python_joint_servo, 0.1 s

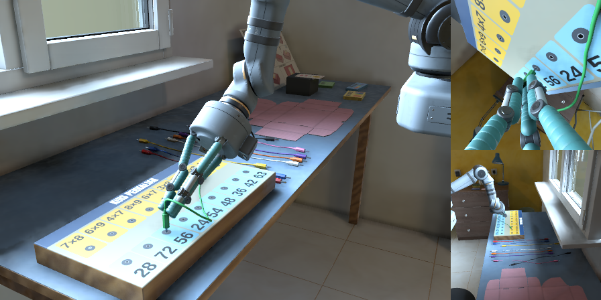R joints -76 55 57 113 101 54 90, 452 501 82, 15 76 -63, -15 -61 -78, 8. Torso joints 727. Camera 58 1030 430, 45 -82 -35, -88 -48 0
arm.servo_j([-1.334, 0.956, 0.997, 1.969, 1.754, 0.936, 1.564])
arm.gripper.move(0.008)
torso.move(0.727)

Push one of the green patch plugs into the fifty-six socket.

arm.servo_j([-1.333, 0.952, 1.000, 1.965, 1.758, 0.926, 1.571])
arm.gripper.move(0.000)
